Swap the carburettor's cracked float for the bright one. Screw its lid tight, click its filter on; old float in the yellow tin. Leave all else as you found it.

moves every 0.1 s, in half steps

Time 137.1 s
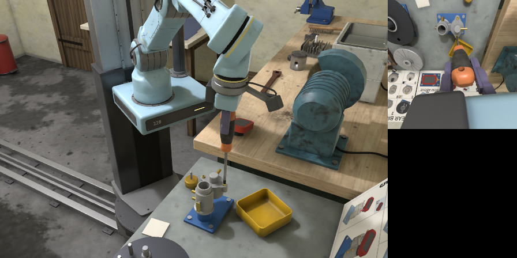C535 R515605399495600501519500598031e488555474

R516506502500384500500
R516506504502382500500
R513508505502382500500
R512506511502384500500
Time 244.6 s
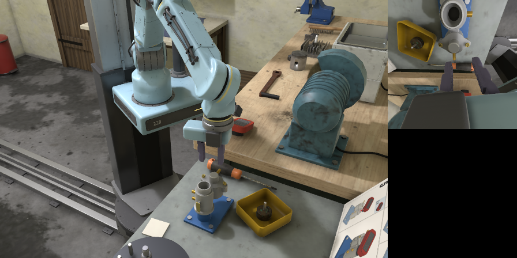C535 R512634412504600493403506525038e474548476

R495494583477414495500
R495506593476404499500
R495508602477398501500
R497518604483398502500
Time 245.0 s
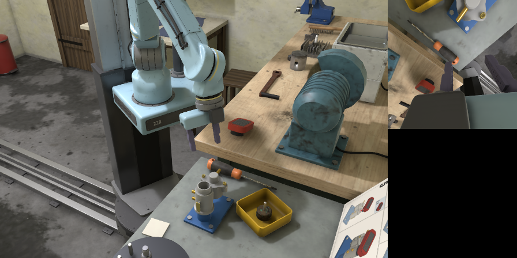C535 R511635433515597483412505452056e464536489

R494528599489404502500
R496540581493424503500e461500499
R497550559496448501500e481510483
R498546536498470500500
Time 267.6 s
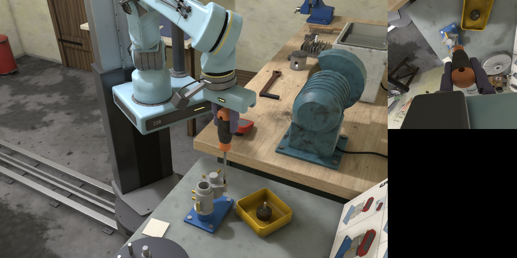C535 R512605405506600503569498427031e466551472

R511508507502592500500
R511508505502592500500
R513508505502594500500
R514508501502598500500
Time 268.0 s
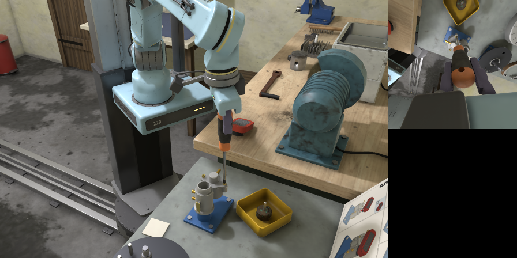C535 R515605406507600499505498400031e469547476

R515508499502598500500
R513508497502598500500
R513508495502600500500
R512508492502602500500
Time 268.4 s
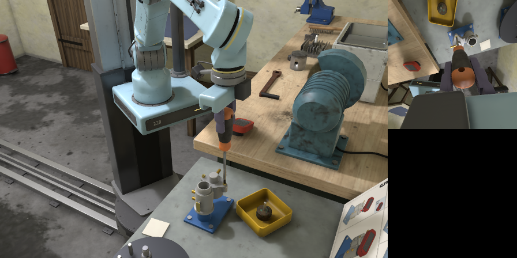C535 R518605406505600495435499424031e475546479

R510508490502600500500
R509508490500602500500
R505508487502604500500e528514494
R504508484502610500500e527520490
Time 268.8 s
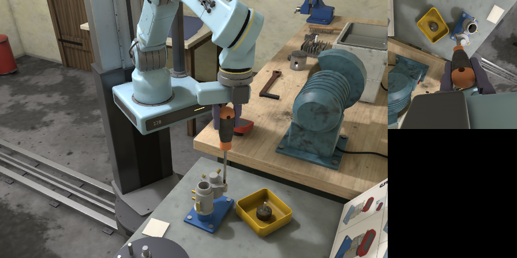C535 R519605403500600493400499492031e482547479

R500508484502612500500
R497508487500610500500
R493508486500616500500
R491508488500616500500
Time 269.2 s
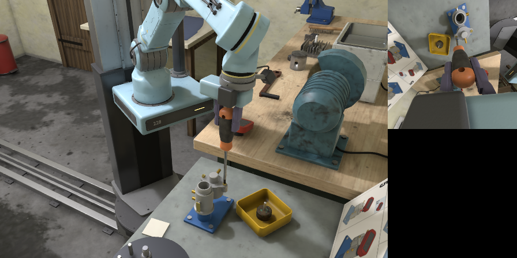C535 R518605400495600496429499570031e488552477

R488508489500618500500
R485508493500616500500
R484508496500618500500
R486508499500618500500
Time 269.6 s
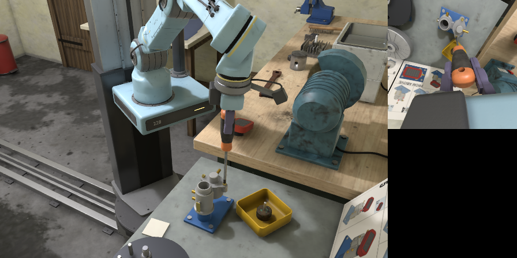C535 R515605399495600501508499600031e492556475

R485508503502616502500
R489508504502594502500
R493508503500548502500
hold
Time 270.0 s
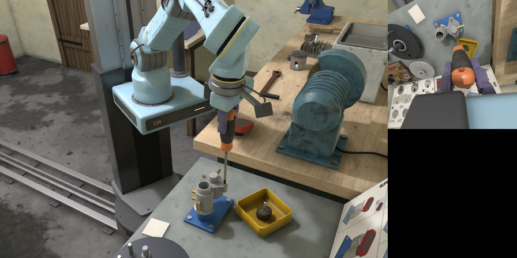C535 R513605399496600504559499581031e494556475

hold
R498496500502496502500
R500488500502486502500
R502486498500450500500
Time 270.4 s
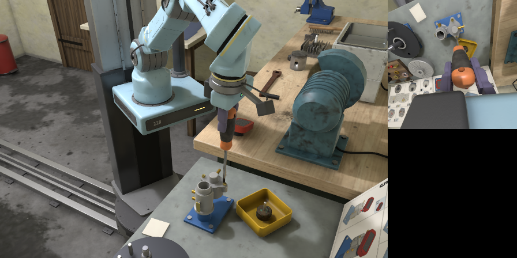C535 R513603399495600504550499586031e494557475

R509494498500412500500
R513498497500394500500
R516500500500388500500
R514500503500386500500
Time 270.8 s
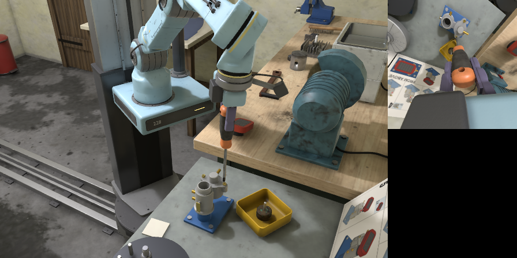C535 R516603399494600499472499596031e492555476

R513500505500384500500
R513498507500384502500e476482507
R510498510500386502500
R507498514502388500500
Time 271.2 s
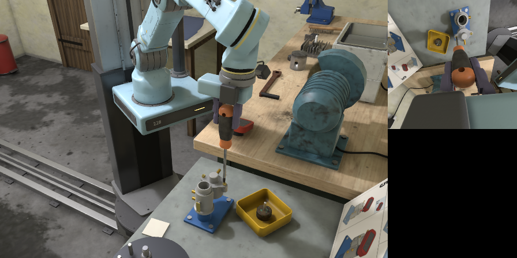C535 R518603400496600495413499549031e487551477

R505498515502390500500
R501500513500392500500
R499500512500392500500
R495500513500398500500
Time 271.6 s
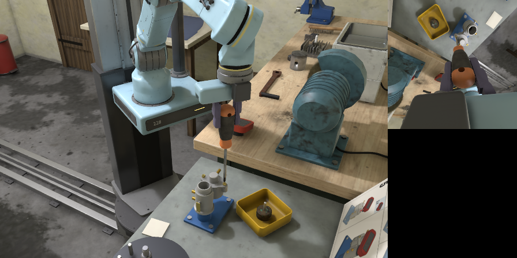C535 R519603403501600494405499469031e481548479

R493500513500398500500
R491498510500402500500
R490500508500402500500
R488500506500402500500
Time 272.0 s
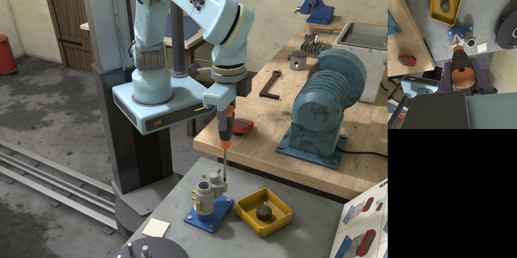C535 R517603406505600497462499408031e475546478

R487498503500402500500
R487500501500402500500
R488500499500404498500
R488500497500408498500
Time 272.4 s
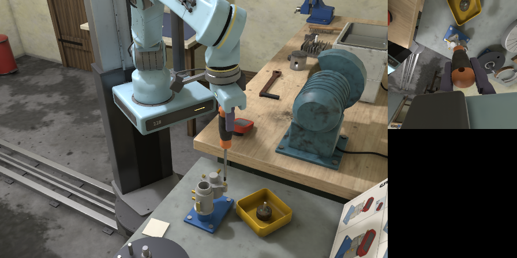C535 R515603406506600501525499403031e470547476

R489500495500408500500e482516480
R489502493500408500500e484520478
R490502491500408500500e480526473
R495502495500434500500e481524477
